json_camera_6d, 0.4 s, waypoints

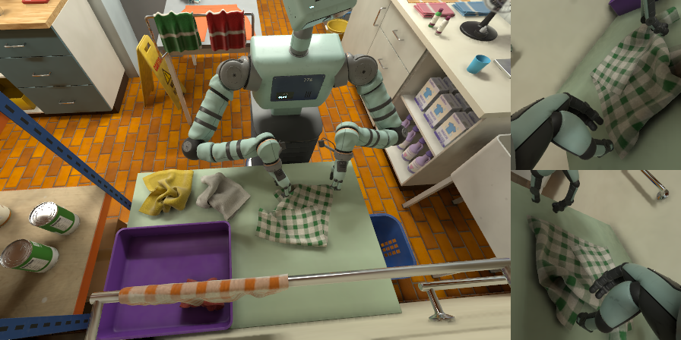R 99 71 899, -2 50 87, 56 72 -41, 33, tips 13 16 104, 18 61 105, 3 62 105. L 303 48 916, 0 49 87, 3 -87 49, 25, tips 13 -21 105, 18 -58 106, 3 -58 105. Base. Camera 1716, 1 -50 -86
{"right": {"position": [0.099, 0.071, 0.899], "rotation": [0.828, -0.478, 0.292, 0.560, 0.721, -0.408], "gripper": 0.033, "thumb": [0.013, 0.016, 0.104], "index": [0.018, 0.061, 0.105], "middle": [0.003, 0.062, 0.105]}, "left": {"position": [0.303, 0.048, 0.916], "rotation": [-1.000, -0.024, 0.010, 0.026, -0.871, 0.491], "gripper": 0.025, "thumb": [0.013, -0.021, 0.105], "index": [0.018, -0.058, 0.106], "middle": [0.003, -0.058, 0.105]}, "base": [0.000, 0.000, 0.000]}

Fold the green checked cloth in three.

{"right": {"position": [0.099, 0.089, 0.930], "rotation": [0.818, -0.491, 0.300, 0.575, 0.713, -0.402], "gripper": 0.021, "thumb": [0.013, 0.022, 0.104], "index": [0.018, 0.056, 0.105], "middle": [0.003, 0.058, 0.105]}, "left": {"position": [0.303, 0.066, 0.947], "rotation": [-1.000, -0.027, 0.012, 0.029, -0.871, 0.490], "gripper": 0.025, "thumb": [0.013, -0.021, 0.105], "index": [0.018, -0.058, 0.106], "middle": [0.003, -0.059, 0.105]}, "base": [0.000, 0.000, 0.000]}
